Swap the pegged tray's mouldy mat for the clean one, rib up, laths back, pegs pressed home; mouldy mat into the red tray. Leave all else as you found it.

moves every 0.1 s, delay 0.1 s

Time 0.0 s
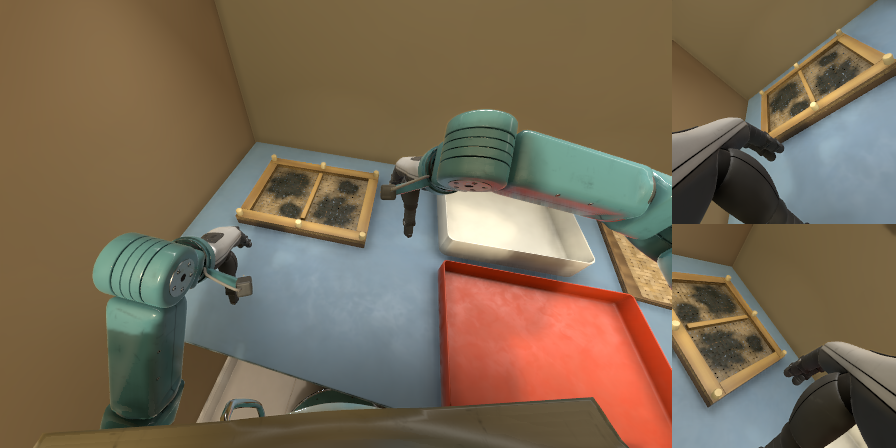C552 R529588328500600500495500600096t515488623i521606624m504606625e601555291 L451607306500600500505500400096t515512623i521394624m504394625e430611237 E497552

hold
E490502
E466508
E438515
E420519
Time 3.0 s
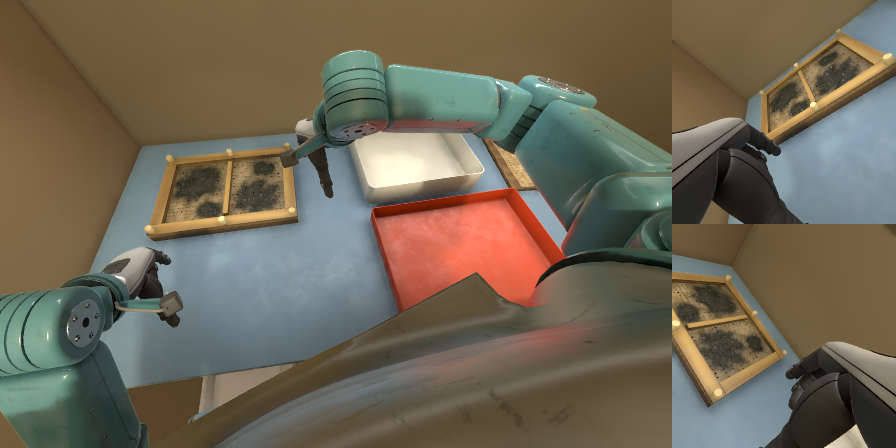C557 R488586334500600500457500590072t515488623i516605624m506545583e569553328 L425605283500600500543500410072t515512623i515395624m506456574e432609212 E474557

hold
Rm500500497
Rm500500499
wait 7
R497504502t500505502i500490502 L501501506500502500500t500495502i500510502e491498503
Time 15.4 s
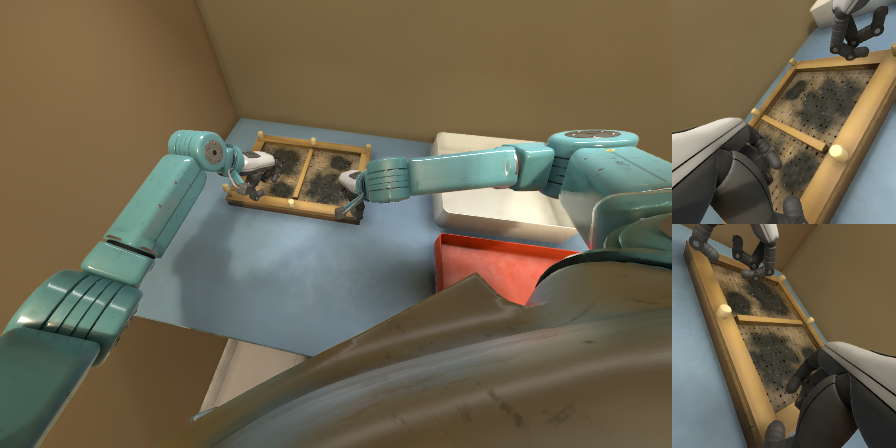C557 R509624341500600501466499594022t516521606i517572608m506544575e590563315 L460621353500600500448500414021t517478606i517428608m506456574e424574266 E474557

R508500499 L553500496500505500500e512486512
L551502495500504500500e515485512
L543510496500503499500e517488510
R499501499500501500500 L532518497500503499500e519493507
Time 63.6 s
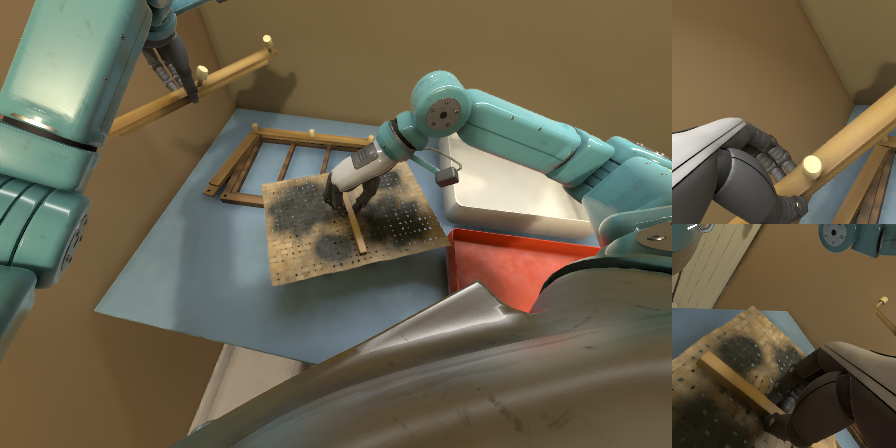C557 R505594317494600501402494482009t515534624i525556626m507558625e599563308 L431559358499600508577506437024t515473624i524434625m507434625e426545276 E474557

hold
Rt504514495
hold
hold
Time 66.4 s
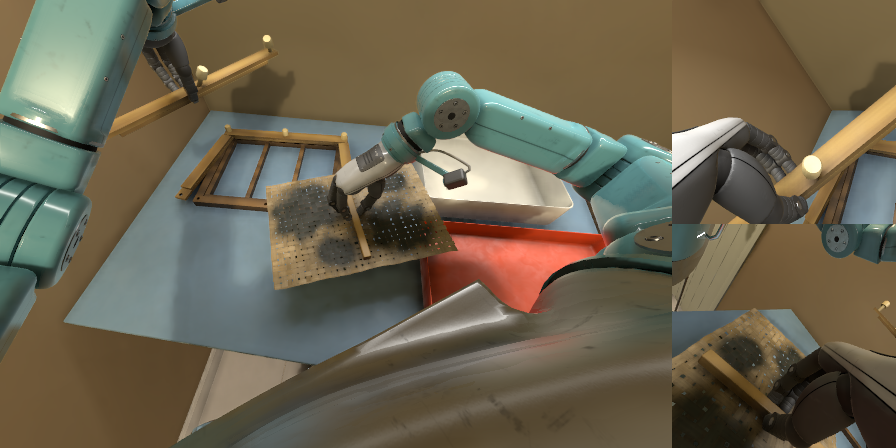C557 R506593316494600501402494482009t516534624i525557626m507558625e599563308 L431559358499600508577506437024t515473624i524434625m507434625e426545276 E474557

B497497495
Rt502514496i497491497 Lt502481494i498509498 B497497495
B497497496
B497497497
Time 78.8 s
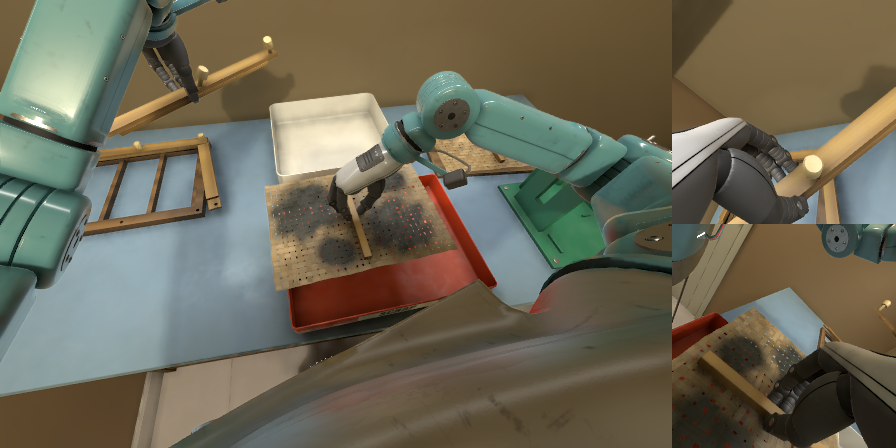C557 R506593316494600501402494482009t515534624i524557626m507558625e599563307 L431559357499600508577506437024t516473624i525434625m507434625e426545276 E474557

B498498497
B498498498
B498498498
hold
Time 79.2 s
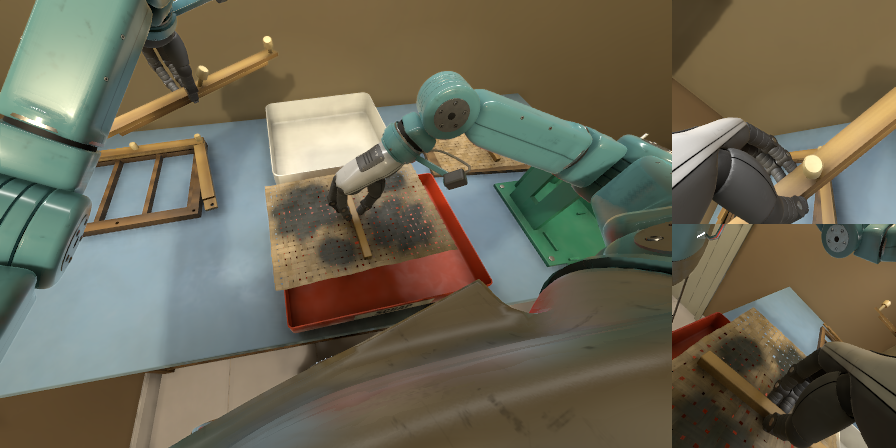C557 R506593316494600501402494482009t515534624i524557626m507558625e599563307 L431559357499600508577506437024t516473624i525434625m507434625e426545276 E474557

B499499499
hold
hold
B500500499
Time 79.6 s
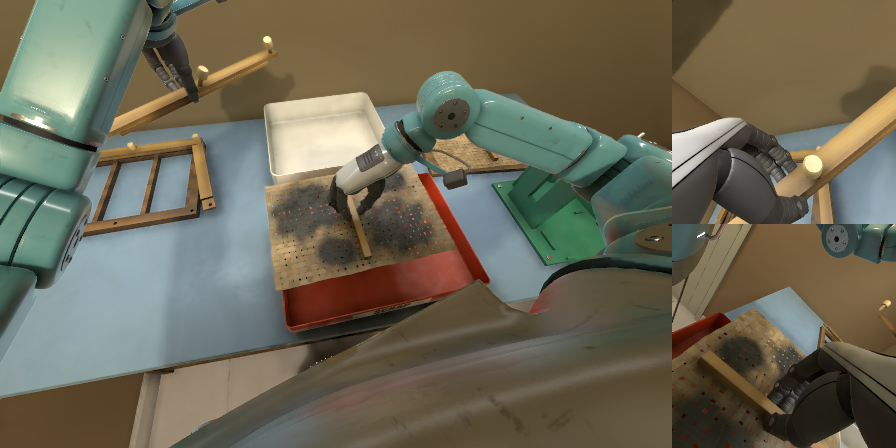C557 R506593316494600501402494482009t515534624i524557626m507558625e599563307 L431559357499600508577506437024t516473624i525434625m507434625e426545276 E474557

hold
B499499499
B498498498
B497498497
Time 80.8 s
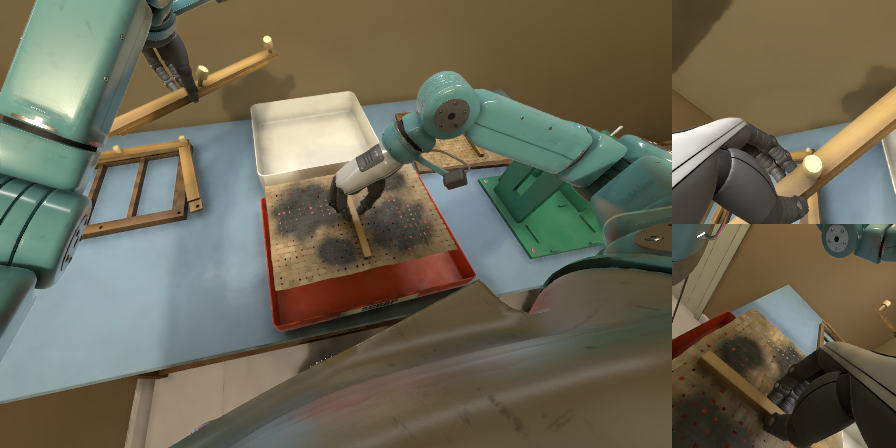C557 R506593316494600501402494482009t515534624i524557626m507558625e599563307 L431559357499600508577506437024t516473624i525434625m507434625e426545276 E474557

B497498497
B498498497
hold
hold
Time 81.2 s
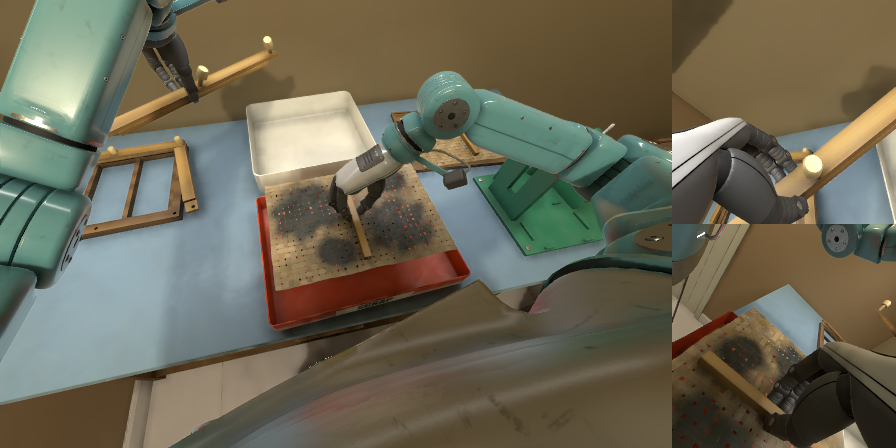C557 R506593316494600501402494482009t515534624i524557626m507558625e599563308 L431559358499600508577506437024t516473624i525434625m507434625e426545276 E474557

hold
hold
hold
hold
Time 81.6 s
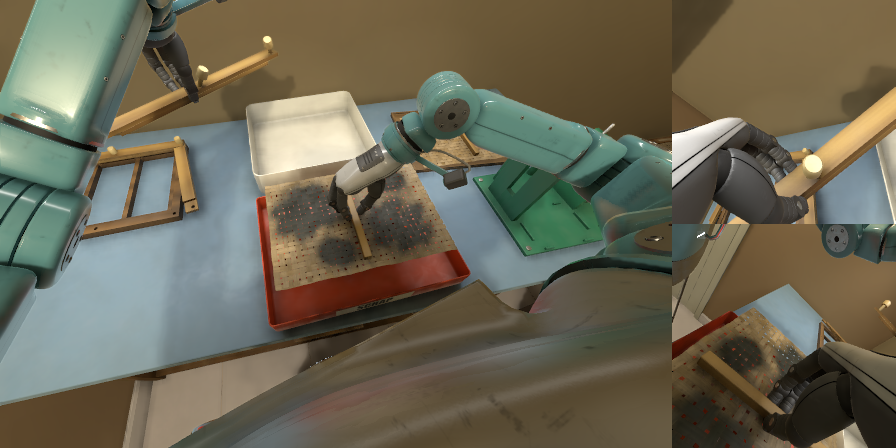C557 R506594316494600501402494482009t515534624i524557626m507558625e599563307 L431559357499600508577506437024t516473624i525434625m507434625e426545276 E474557

R500500500
R500504500
R501511500
R503522500500499501500
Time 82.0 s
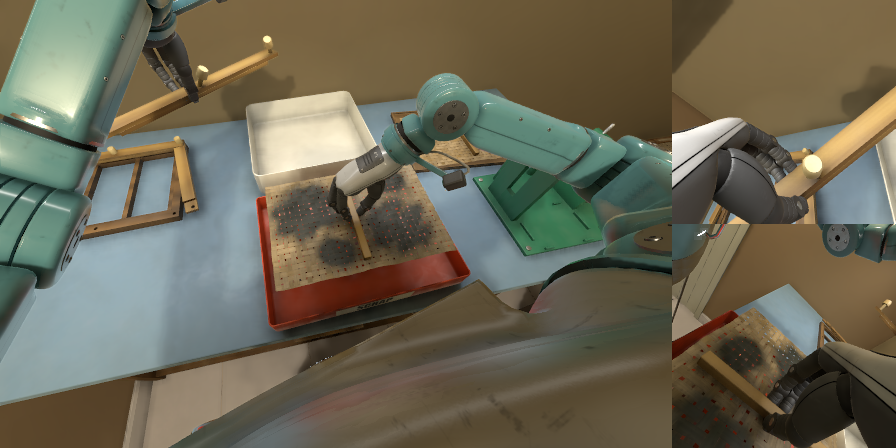C557 R506596316494600501402494482009t515534624i524557626m507558625e600563307 L431559357499600508577506437024t516473624i525434625m507434625e426545276 E474557

R503531501
R503535501500499501500
R502535500
R501532500
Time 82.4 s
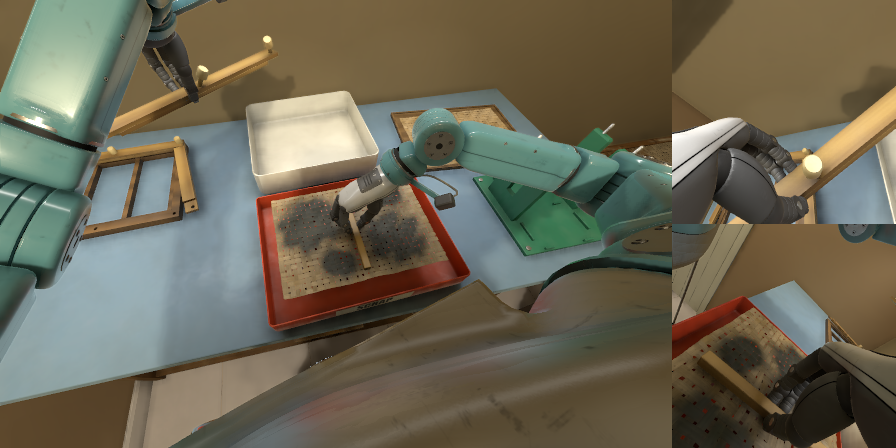C557 R507610317492600500402493480009t515534624i524557626m507558625e601567303 L431559357499600508577506437024t516473624i525434625m507434625e426545276 E474557

R501527500
R501519500
R500512500
R500509499
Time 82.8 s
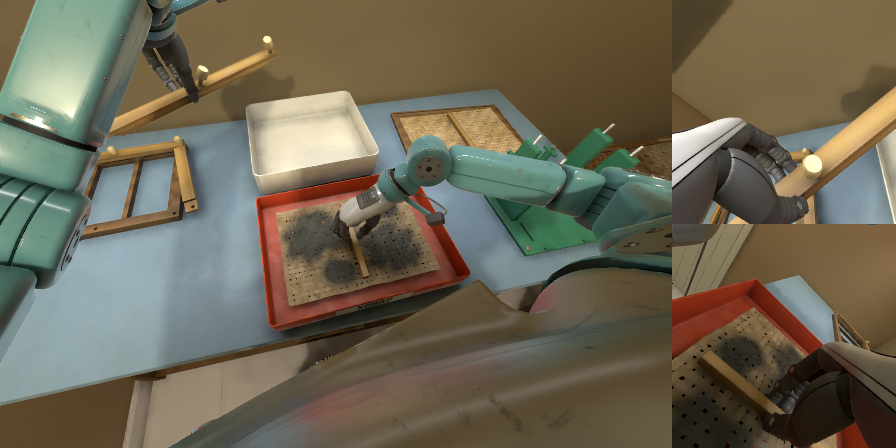C557 R507619317492600500402493480009t515534624i524557626m507558625e601570301 L431559357499600508577506437024t516473624i525434625m507434625e426545276 E474557

R500507500
R500504500
hold
hold
R500500500t502507498i499496498m499498499 L500500500500505500500e493500498
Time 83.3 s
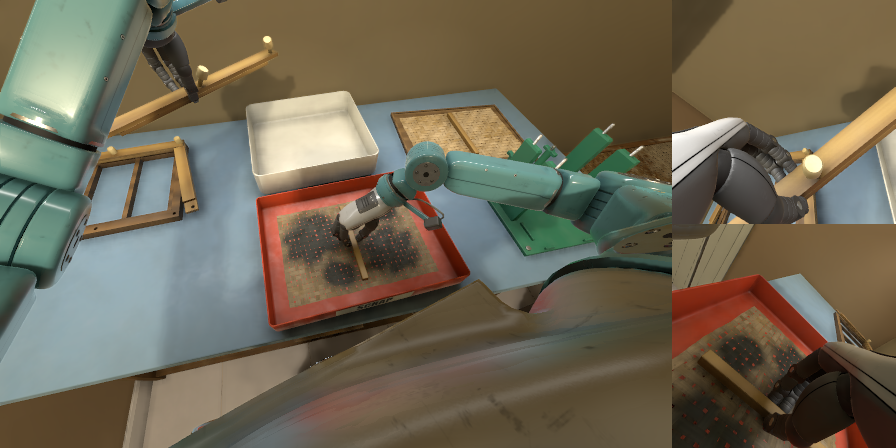C557 R507621317492600501402493480009t515534624i524557626m507558625e601571301 L431559358499600508577506437024t516473624i525434625m507434625e426545276 E474557

R500499500t499500500i500499500m500499500 L500499500500510500500e485500495
R500498500t500499500i500501500m500501500 L499499500500514500500e480499494
R500496500t500499500i500502500m500502500 L500499500500517500500e479499493
R500496500t500499500i500502500m500503500 L500500500500518500500
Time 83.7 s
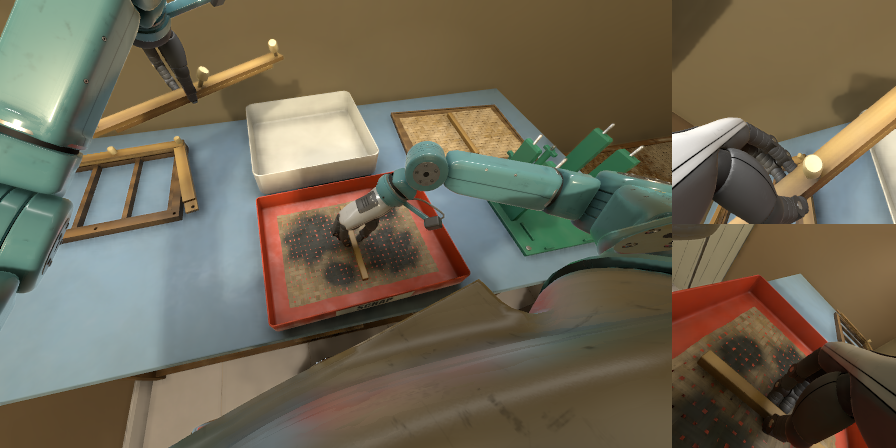C557 R507620317493600500402493480012t515532625i524558626m506559625e601570301 L431559358500600508566506425024t516473624i525434625m507434625e419544274 E474557

R500495500t500498500i500503500m500503500 L500500500500517499500
R500492500t500492500i500510500m500508500 L500500500500517499500
R500487502t500488500i500514500m500512500 L500499500500517500500
R500481512500501500500t500491500 L499499500500515500500
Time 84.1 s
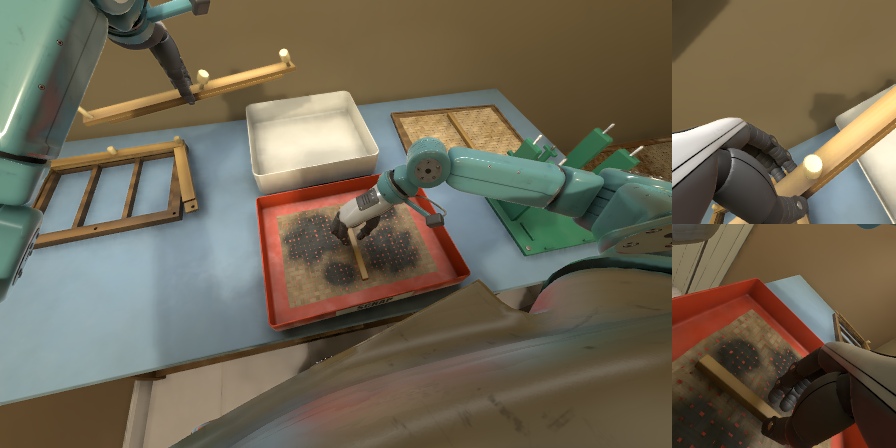C557 R507617317492600501402493480023t515527625i524565626m506565625e601569301 L431559358502600508545506411024t516473624i525434625m507434625e414546272 E474557

R499477524500502500500 L499500500500512500500
R499475536500503500500 L500500500500507499500
R500475543500503500500 L500500500t501482495i498510497
R500475545499503500500
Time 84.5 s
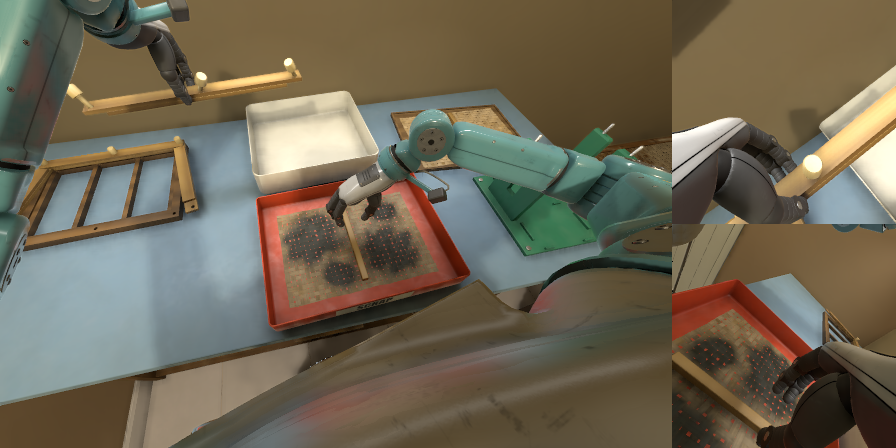C557 R507607328493600501402493484038t515520625i524574626m506573625e598567307 L431559357504600507531506405024t516473624i525434625m507434625e412547271 E474557

R500475545499504500500
R499475545500504500500
R499475545500504500500
R499475545500504500500
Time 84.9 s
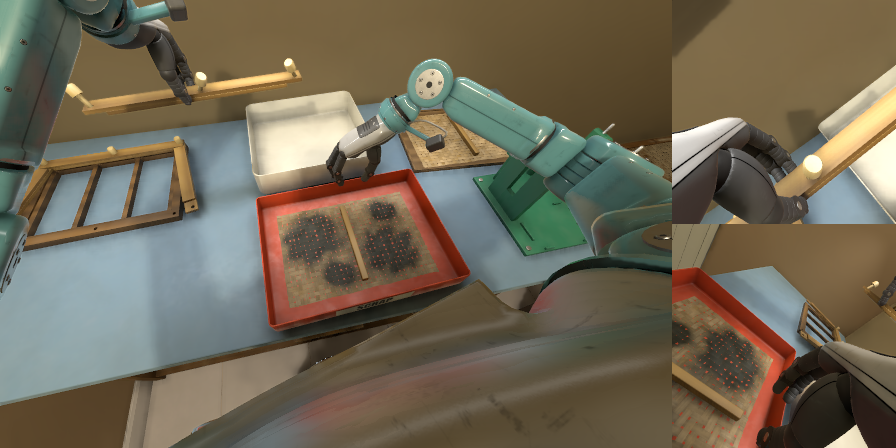C557 R507597348492600500401492489038t515520625i524574626m506573625e589565314 L431559357504600507531506405024t515473624i524434625m507434625e412547271 E474557

R499475545500504500500
R500475545501504499500
R500476545501504499500
R500478541500503500500
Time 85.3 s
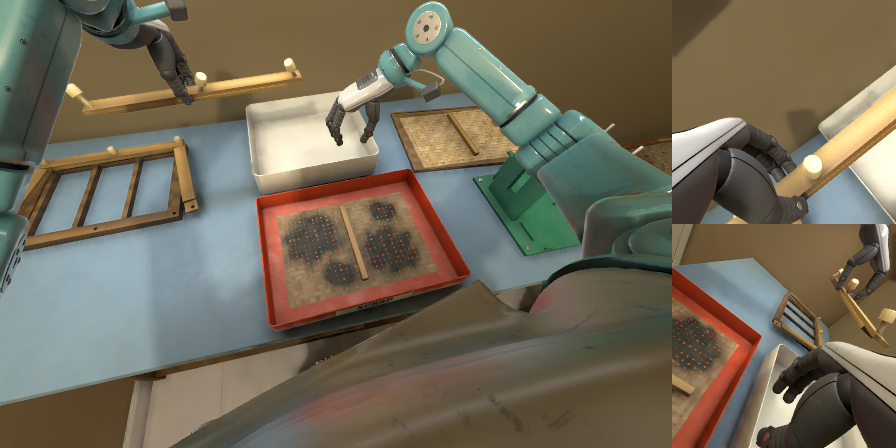C557 R506586367493600500400493494038t515520625i524574626m506573625e577559322 L431559357504600507531506405024t515473624i524434625m507434625e412547271 E474557

R499480536500503500500
R500486526
R500492516
R500496507
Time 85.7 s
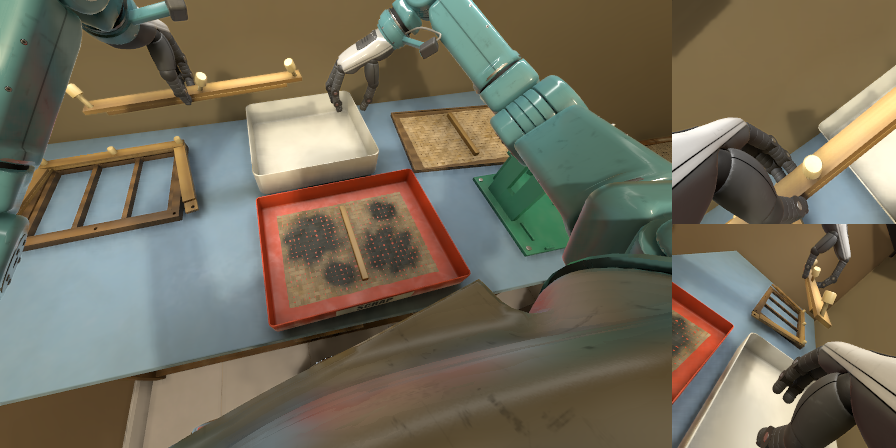C557 R506578381493600500400493497038t515520625i524574626m506573625e568553327 L431559357504600507531506405024t515473624i524434625m507434625e412547271 E474557

R500499502501501500500
R500500500
hold
B500499500
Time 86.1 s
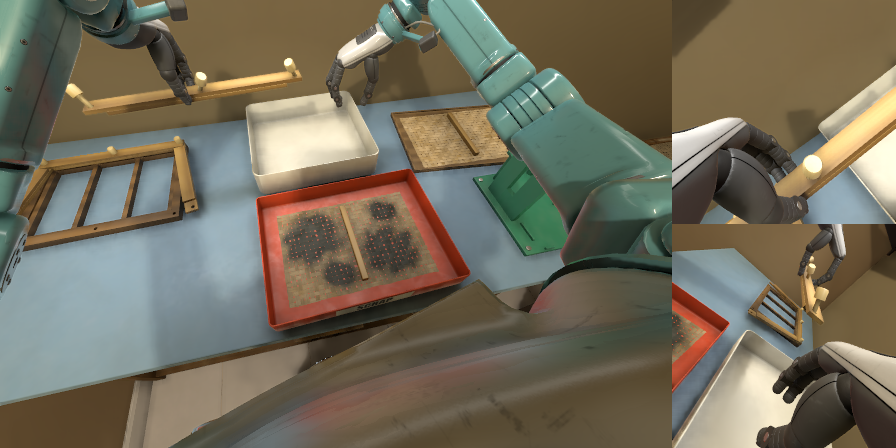C557 R506578382493600501400493498038t515520625i524574626m506573625e568553327 L431559357504600507531506405024t515473624i524434625m507434625e412547271 E474557

B499492502
B496478505
B493463508
L504499501500500501500 B491452510
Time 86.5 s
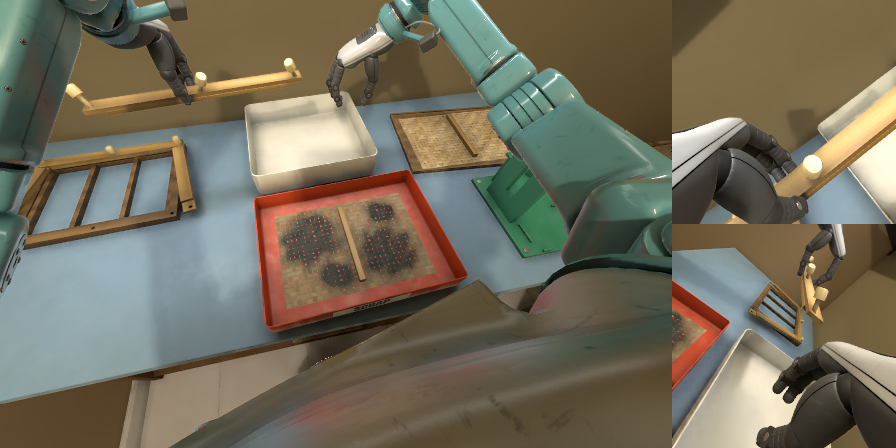C557 R507578382493600501400493498038t515520625i524574626m506573625e571553328 L431559358505600507531505405024t515473624i524434625m507434625e415547271 E474557

B491447511
B491447511
B492454509
B494465507
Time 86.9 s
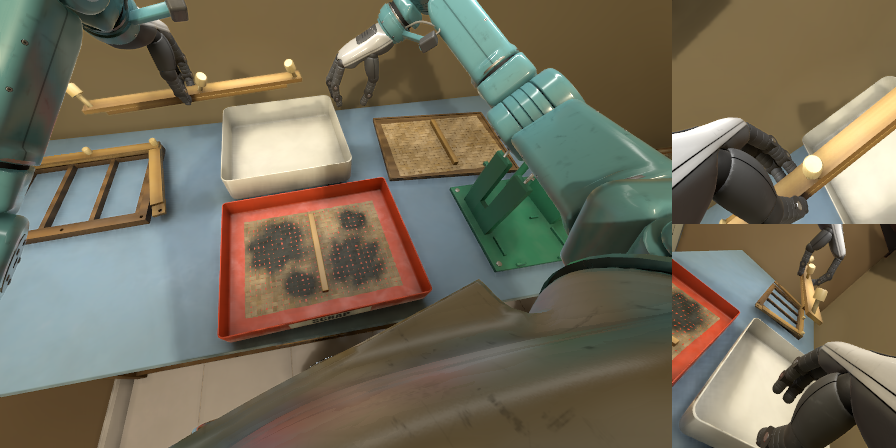C557 R506578382493600501400493498038t515520625i524574626m506573625e569553328 L431559358504600507531506405024t515473624i524434625m507434625e414547271 E474557

B497480504
L497500499 B499494502
B500500500
B500500500
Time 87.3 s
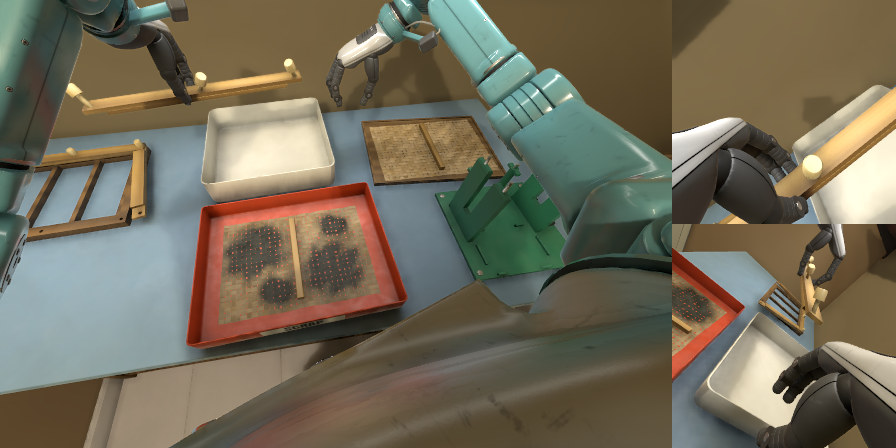C557 R506578382493600501400493498038t515520625i524574626m506573625e568553327 L431559357504600507531506405024t515473624i524434625m507434625e412547271 E474557

B500498501
B499496501
B499495501
B499494501
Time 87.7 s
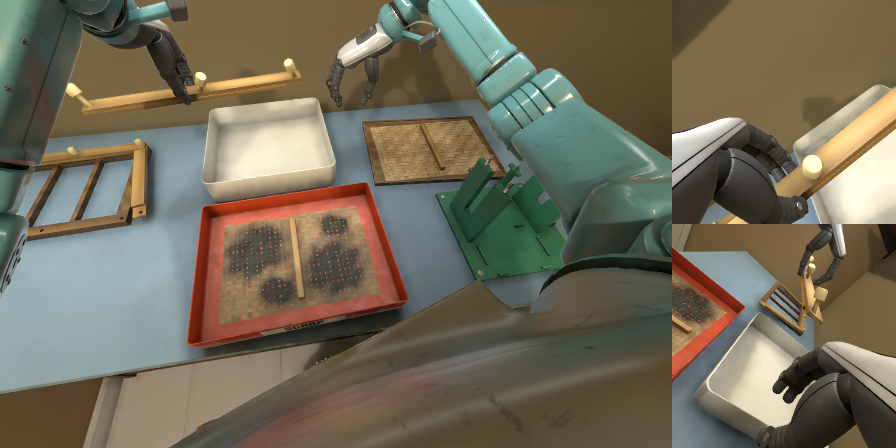C557 R506578382493600501400493498038t515520625i524574626m506573625e568553327 L431559357504600507531506405024t515473624i524434625m507434625e412547271 E474557

B499493501
B498492501
B498492502
B499492502
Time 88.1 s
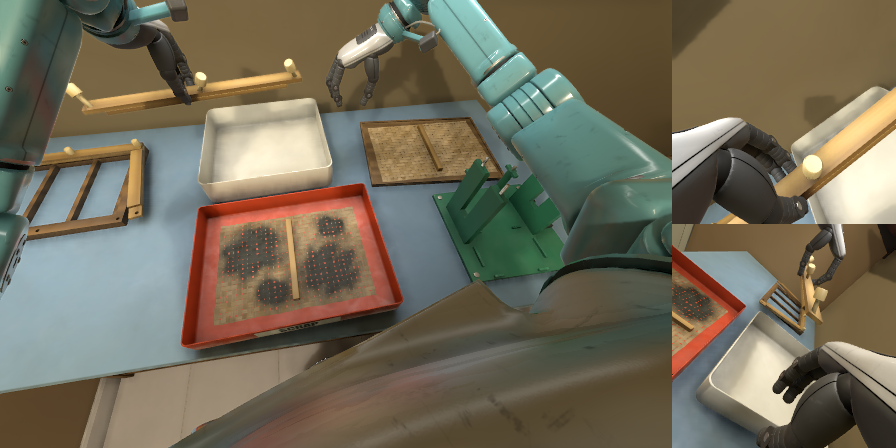C557 R506578382493600501400493498038t515520625i524574626m506573625e568553327 L431559357504600507531506405024t515473624i524434625m507434625e412547271 E474557

B499491502
B498490502
B498490502
B498490502
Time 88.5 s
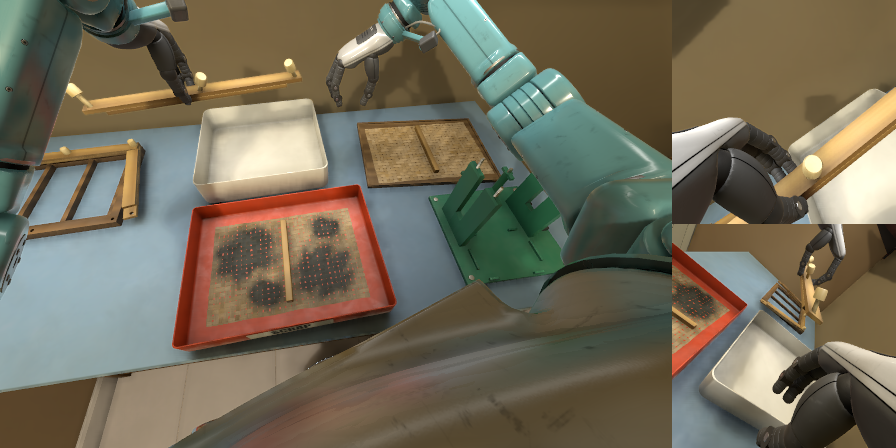C557 R506578382493600501400493498038t515520625i524574626m506573625e568553327 L431559357504600507531506405024t515473624i524434625m507434625e412547271 E474557

B498490502
B498490502
B498490502
B498490502
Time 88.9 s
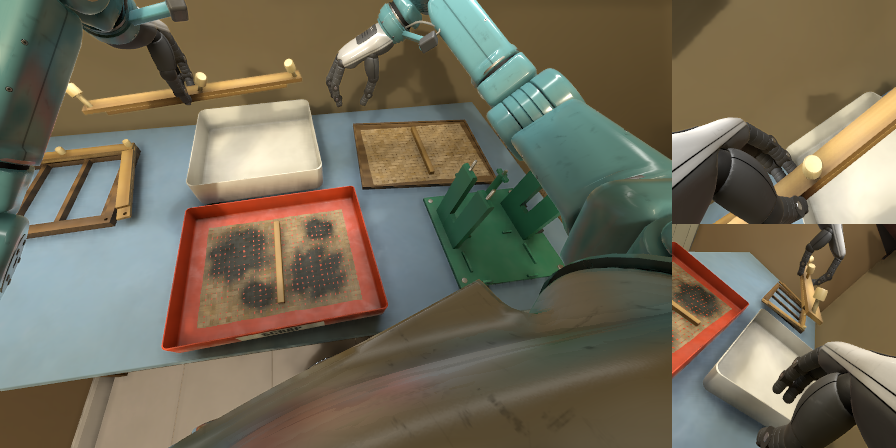C557 R506578382493600501400493498038t515520625i524574626m506573625e568553327 L431559357504600507531506405024t515473624i524434625m507434625e412547271 E474557

B498490502
B499490502
B499491502
B498491502
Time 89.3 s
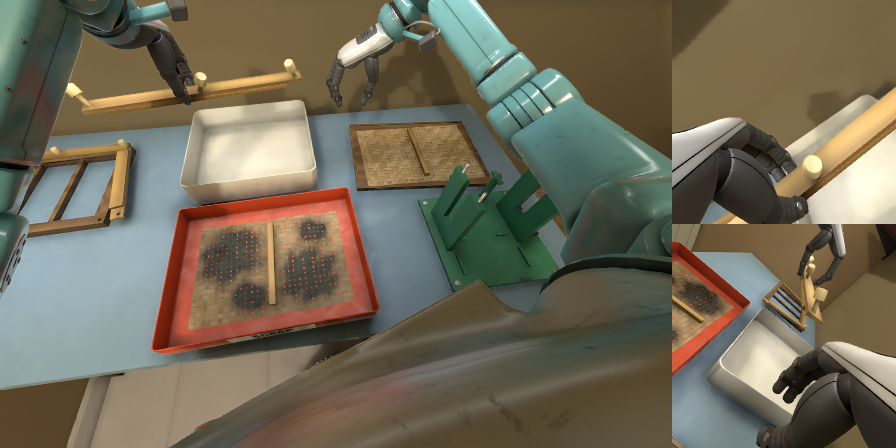C557 R506578382493600501400493498038t515520625i524574626m506573625e568553327 L431559357504600507531506405024t515473624i524434625m507434625e412547271 E474557

B498492502
B499493502
B499493501
B499494501
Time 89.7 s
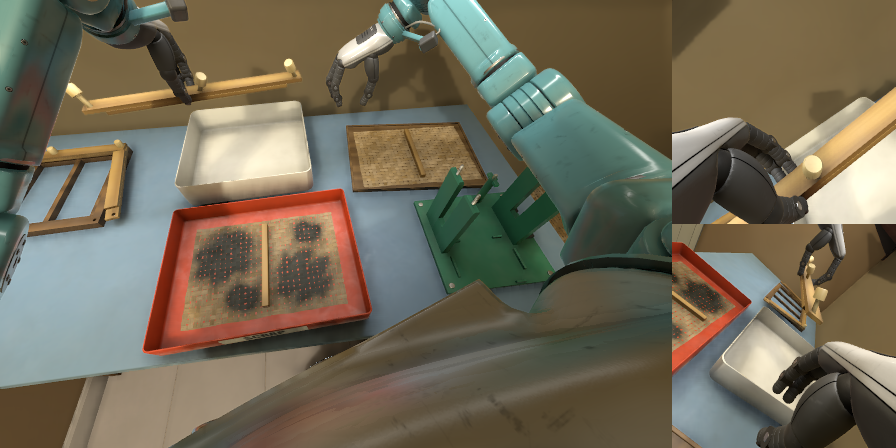C557 R506578382493600501400493498038t515520625i524574626m506573625e568553327 L431559357504600507531506405024t515473624i524434625m507434625e412547271 E474557

B499495501
B499496501
B499497501
hold
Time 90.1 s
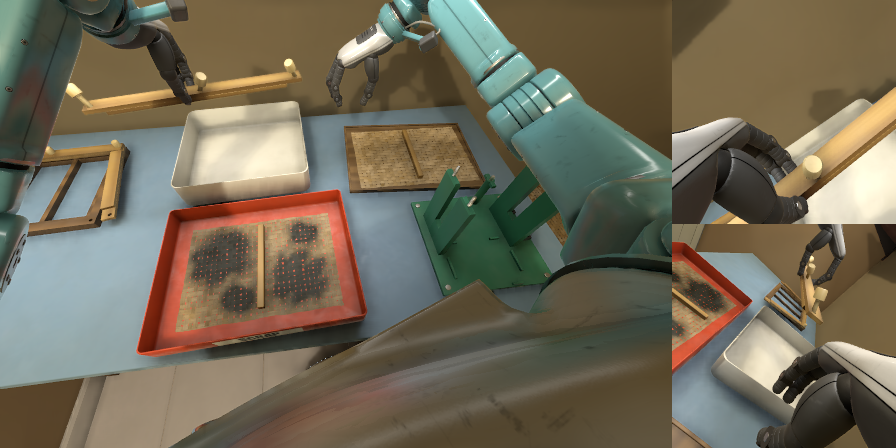C557 R506578382493600501400493498038t515520625i524574626m506573625e568553327 L431559357504600507531506405024t515473624i524434625m507434625e412547271 E474557

hold
B500499500
hold
hold
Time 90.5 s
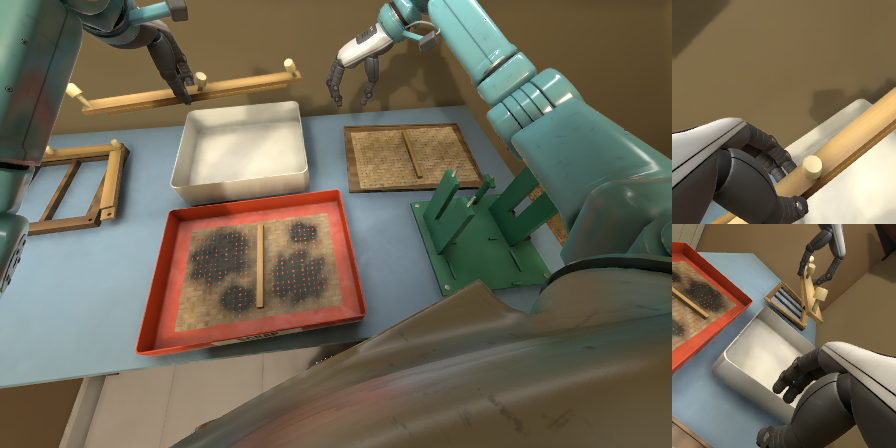C557 R506578382493600501400493498038t515520625i524574626m506573625e568553327 L431559357504600507531506405024t515473624i524434625m507434625e412547271 E474557

B500499500
hold
B500498501
B500498501
